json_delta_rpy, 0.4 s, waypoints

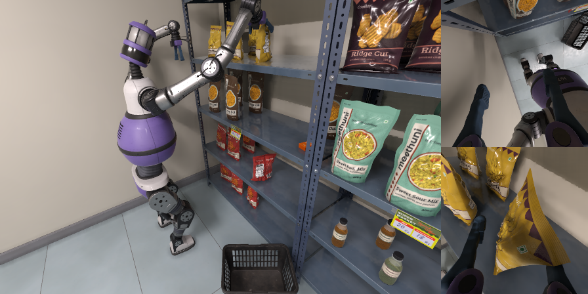R 654 -355 1482, 72 50 -49, 57 -82 0, 100. L 410 260 1346, 0 0 -100, 0 -100 0, 100. Camera -188 -1311 1482, 43 77 -48, 85 -52 -8

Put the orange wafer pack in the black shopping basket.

{"right": {"position": {"x": -59.6, "y": -68.8, "z": -0.6}, "rotation": {"roll": -0.2, "pitch": 0.4, "yaw": -2.6}}}
